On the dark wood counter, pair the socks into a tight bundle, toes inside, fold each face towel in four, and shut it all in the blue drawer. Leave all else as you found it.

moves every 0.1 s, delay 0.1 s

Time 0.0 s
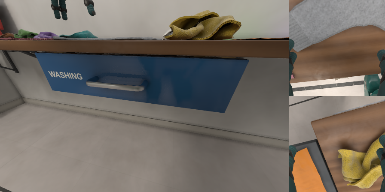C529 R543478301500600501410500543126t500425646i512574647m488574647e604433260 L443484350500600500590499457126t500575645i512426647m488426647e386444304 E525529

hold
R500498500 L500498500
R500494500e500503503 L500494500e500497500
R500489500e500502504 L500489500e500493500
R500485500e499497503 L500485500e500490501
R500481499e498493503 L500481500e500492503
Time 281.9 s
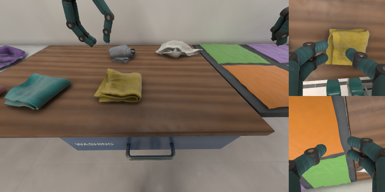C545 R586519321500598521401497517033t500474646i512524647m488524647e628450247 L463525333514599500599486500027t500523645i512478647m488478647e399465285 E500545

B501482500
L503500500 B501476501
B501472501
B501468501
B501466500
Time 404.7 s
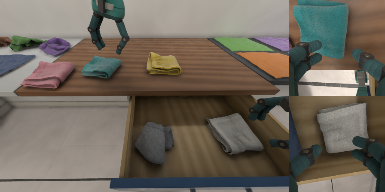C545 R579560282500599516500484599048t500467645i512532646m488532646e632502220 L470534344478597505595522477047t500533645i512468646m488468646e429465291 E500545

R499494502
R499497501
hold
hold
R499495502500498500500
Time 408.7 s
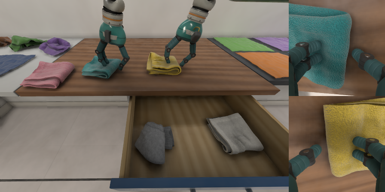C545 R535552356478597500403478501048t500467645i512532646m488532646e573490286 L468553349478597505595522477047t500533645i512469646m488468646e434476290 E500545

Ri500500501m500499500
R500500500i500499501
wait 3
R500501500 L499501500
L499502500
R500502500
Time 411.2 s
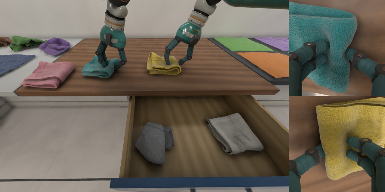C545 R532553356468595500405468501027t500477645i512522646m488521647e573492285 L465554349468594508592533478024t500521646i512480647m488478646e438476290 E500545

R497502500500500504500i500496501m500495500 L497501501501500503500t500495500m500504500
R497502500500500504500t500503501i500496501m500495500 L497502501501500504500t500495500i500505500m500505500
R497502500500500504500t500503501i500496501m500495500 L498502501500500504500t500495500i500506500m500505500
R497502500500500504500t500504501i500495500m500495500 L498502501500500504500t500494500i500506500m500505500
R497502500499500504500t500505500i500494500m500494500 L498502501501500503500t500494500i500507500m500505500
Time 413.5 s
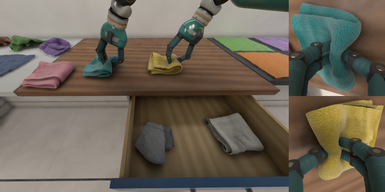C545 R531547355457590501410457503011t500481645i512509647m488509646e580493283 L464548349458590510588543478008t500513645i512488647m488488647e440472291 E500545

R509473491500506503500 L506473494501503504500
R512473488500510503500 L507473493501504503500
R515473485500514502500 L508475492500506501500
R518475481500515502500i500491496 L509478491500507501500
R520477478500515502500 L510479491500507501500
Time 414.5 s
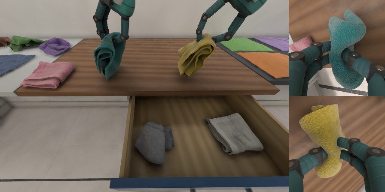C545 R549524337457587525424451543009t500481645i512507646m488509646e613497261 L473526340457588522578548461008t500513645i512488647m488488646e436458291 E500545

R521497476499515499500 L511493488500508500500
R522497475499515499500 L511494488500508499500
R522498474498516499500 L511495489499508499500
R521498473498516499500 L511496489499509500500
R520499473499515499500 L512496488499509500500
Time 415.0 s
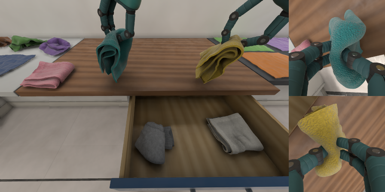C545 R560522325466588534437452562009t500481645i512506645m488509646e623496250 L479523335461588527573547450007t500513645i512488647m488488646e435455291 E500545

R519499474499515499500 L512497488500508500500
R517499475498516499500 L511498488500508500500
R515501476498516499500 L511500488499509499500
R514503477498515499500 L511500489499509499500
R512505477498515500500 L510500489499509500500
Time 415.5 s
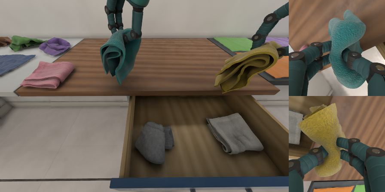C545 R570521311479589540457455578009t500481645i512506645m488509646e632493236 L485521328466588532564547439007t500513645i512488647m488489646e435453291 E500545

R512507477498516500500t500513495 L511500489499509500500
R511511477497516499500 L511500489499509499500
R510513479497515499500 L511500489499508499500
R508513482497514499500 L509500491499508499500
R507513483498513499500 L508500492499507499500
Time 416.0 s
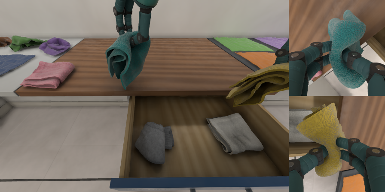C545 R577526299491591541481458589009t500482645i512506645m488509646e635493226 L491521322473589536554545429007t500513645i512489647m488489646e435453291 E500545

R504512486498510500500 L507500493499506500500
R503510489498508500500 L506500494499505500500
R502507492499506500500 L504500496499504500500
R501505495500504500500 L502500497
R501503498500502500500 L501500498500501500500
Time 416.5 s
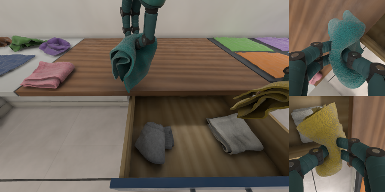C545 R579532292499592539498461592009t500482645i512506645m488509646e635495221 L495521319477590537546544423007t500513645i512489647m488489646e436453291 E500545

R500501499
hold
hold
hold
hold
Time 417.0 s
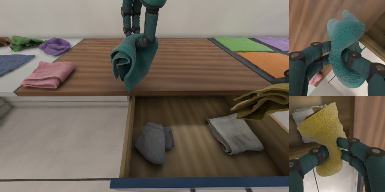C545 R580532291500592539499461592009t500482645i512506645m488509646e635495221 L495521318478590537545544422007t500513645i512489647m488489646e436453291 E500545

hold
hold
hold
hold
hold
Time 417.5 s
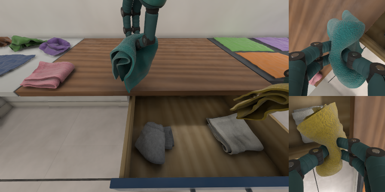C545 R580532291500592539499461592009t500482645i512506645m488509646e635495221 L495521318478590537545544422007t500513645i512489647m488489646e436453291 E500545

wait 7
R500504499
R500508499501501500500
R500513499502501500500
R499517498503500500500
R500520498504500500500
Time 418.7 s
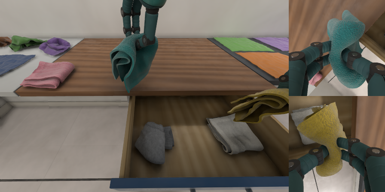C545 R579538291500591542499458591008t500482645i512506645m488509646e634498217 L495521318478590537545544422007t500513645i512489647m488489646e436453291 E500545

R500521500506501500500
R500521505509501500500
R500520510511500500500
R500518514513500500500
R500516517513500500500
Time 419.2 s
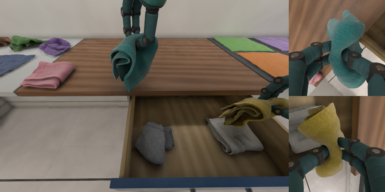C545 R579549295500582557500443582008t500482645i512507646m488509647e631506208 L495521319478590537545544422007t500513645i512489647m488489646e436453291 E500545

R500513519513500500500
R500512519512500500500
R500514509508501500500
R500517496502501500500e496505489
R500518486498500500500e500499488
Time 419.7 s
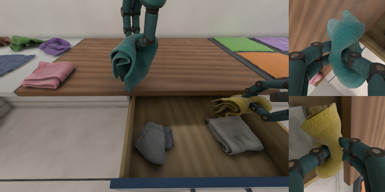C545 R579556302500572569500431572008t500483644i512507646m488510647e627513204 L495521319478590537546544422007t500513645i512489647m488489646e436453291 E500545

R501517483496500500500
R500517483495500500500
R500513485495500500500
R500510487495500501500
R500508489496500501500
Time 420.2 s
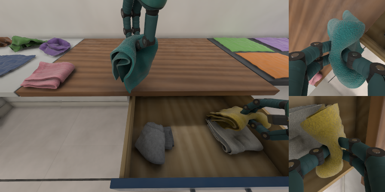C545 R580564293500578563499437578008t500483645i512507646m488509647e626513198 L495522318478590537545544422007t500513645i512489647m488489646e436453291 E500545

R500505493497500500500
R500503495
hold
R500501499
hold
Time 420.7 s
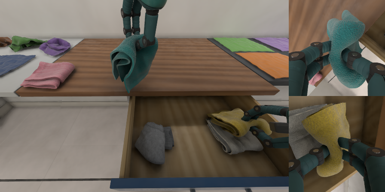C545 R580567290500580560499440580008t500483645i512507646m488509647e627512197 L495522318478590537545544422007t500513645i512489647m488489646e436453291 E500545

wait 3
R500501499499500500500
R500503497497500500500
R499505495496500500500
R499507494495500500500
R499509493494500500500
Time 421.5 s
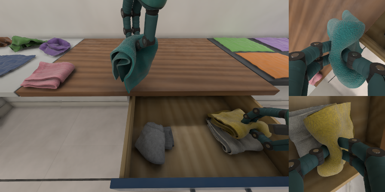C545 R579569288500583556499444583008t500482645i512507646m488509647e627512198 L495522318478590537545544422007t500513645i512489647m488489646e436453291 E500545

R499511492493500500500
R499511494493500500500
R499510496493500500500i500492497
R499508497494500500500
R500507497495501500500
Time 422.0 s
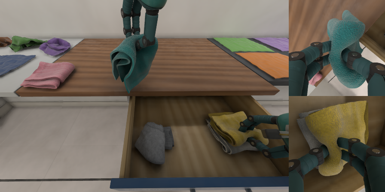C545 R579574285500589546499454589008t500482645i512506645m488509646e627513201 L495522319478590537545544422007t500513645i512489647m488489646e436453291 E500545

R500505498496501500500
R500504499
R500502499499500500500
hold
R500500500
hold
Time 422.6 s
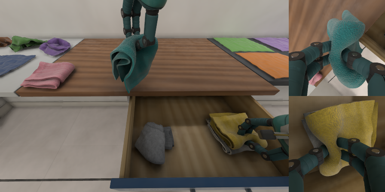C545 R579576284500591542500458591008t500482645i512506645m488508646e626514202 L495522318478590537545544422007t500513645i512489647m488489646e436453291 E500545

hold
R500501496497500501500t500511496i500496498m500494497
R500501493494499501500t500501499i500508501m500506500
R500500494494499500500t500490500i500521502m500519501
R500500497494500500500t500486500i500524501m500522501
R500499498494500500500t500485500i500522500m500521500
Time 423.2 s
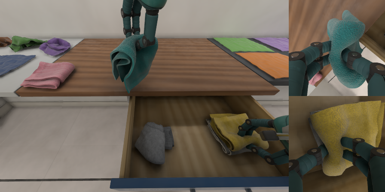C545 R579577282499594535499465594024t500477645i512517647m488518647e627513204 L495522318478590537545544422007t500513645i512489647m488489646e436453291 E500545

R500499498495500500500t500492500i500511500m500511500
R500499498495500500500t500497500i500504500m500504500
R500499498495500500500
R500499498496500500500t500501500m500499500
R500499498496500500500
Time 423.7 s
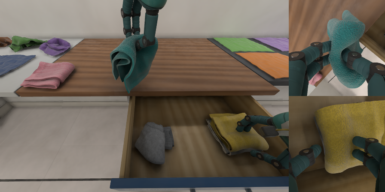C545 R579576281499597526499474597049t500466646i512532647m488533647e628512208 L495522319478590537545544422007t500513645i512489647m488489646e436453291 E500545

R500499497496500500500
R500499498496500500500
R500498498495500500500
R500498499496500500500
hold
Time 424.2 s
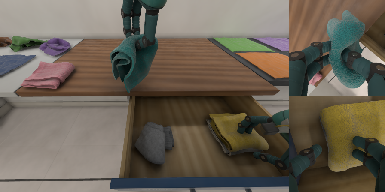C545 R579575279499598518499482598048t500467646i512532647m488532647e628512211 L495522319478590537545544422007t500513645i512489647m488489646e436453291 E500545

hold
R500496500499500500500
R500492500
R500487501499500499500
R500483501
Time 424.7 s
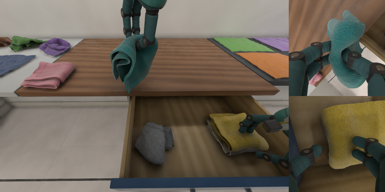C545 R579573279500599516499484599048t500467646i512532647m488532647e628511212 L495522319478590537545544422007t500513645i512489647m488489646e436453291 E500545

R500479501499500500500
R501476501
R503475502
R504475504
R504477505
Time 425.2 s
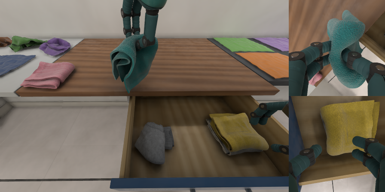C545 R580561280500599516499484599048t500467646i512532647m488532647e631506216 L495522318478590537545544422007t500513645i512489647m488489646e436453291 E500545

R505480505
R505484505
R504487505
R503491504
R503494503
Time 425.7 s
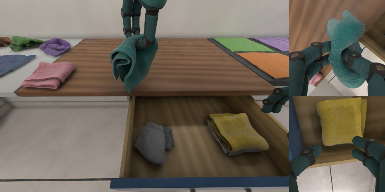C545 R582551283500599516499484599048t500467646i512532647m488532647e633501219 L495522319478590537545544422007t500513645i512489647m488489646e436453291 E500545

hold
hold
hold
R502499500 L503500498500501500500
R505499500500499500500 L506500495500502500500
R510498499500498501500 L511500491500503499500
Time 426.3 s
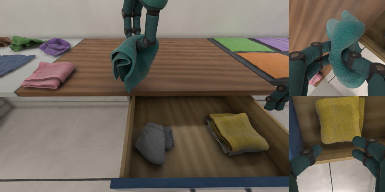C545 R583550283500599515499485599048t500467646i512532647m488532647e633500219 L496522318478590538545544422007t500513645i512489647m488489646e436453291 E500545

R513497499500497502500 L514500489500504499500
R516496499500496502500 L518501486500505500500
R518495499500496502500 L521503484500506500500
R520495499501496503500 L521504484500507500500
R520496499501496503500 L521504485500507499500
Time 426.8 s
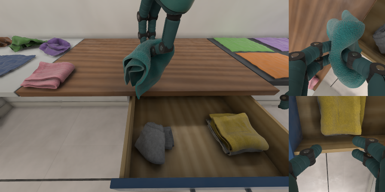C545 R592548283494599516493484598048t500467646i512532647m488532647e637492211 L506523310483590540537543418007t500513645i512489647m488489646e444454291 E500545

R520496499500495502500 L521504485500506499500
R519497499500495502500 L520505486499506499500
R519498499501496503500 L520506487499506500500
R519498499501496503500 L520506488500506500500
R520499498500495502500 L520506488501507500500
